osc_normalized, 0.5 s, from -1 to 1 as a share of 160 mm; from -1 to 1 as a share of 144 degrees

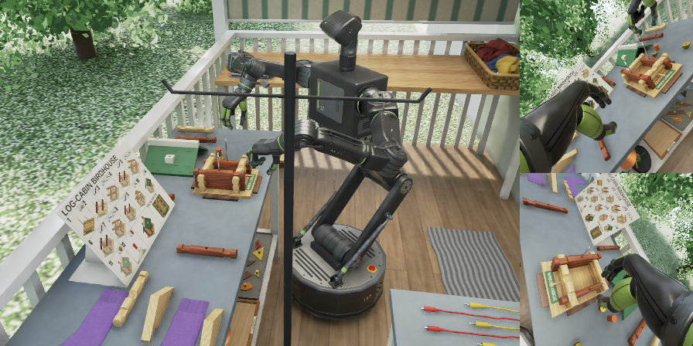R 460 -128 233, 2 2 -100, 100 3 2, 36, tips 15 21 124, 24 73 125, 6 72 125, -10 40 66, -21 39 60. L 552 224 242, 11 -22 -97, -44 86 -25, 37, tips 15 -21 124, 24 -73 125, 6 -73 125, -10 -40 66, -22 -39 59. Base. Camera 1145 1225 942, -43 -73 -53, -86 52 -3

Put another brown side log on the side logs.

[0.038, -0.312, -0.130, 0.002, 0.002, 0.066, 0.25, 0.000, 0.000, 0.000, 0.000, 0.000, 0.000, 0.000, 0.000, 0.000, 0.000, 0.000, 0.000, 0.000, 0.000, 0.000, -0.002, 0.000, 0.001, 0.000, 0.000, 0.000, 0.24, 0.000, 0.000, 0.000, 0.000, 0.000, 0.000, 0.000, 0.000, 0.000, 0.000, 0.000, 0.000, 0.000, 0.000, 0.000, 0.000, 0.000, 0.000]
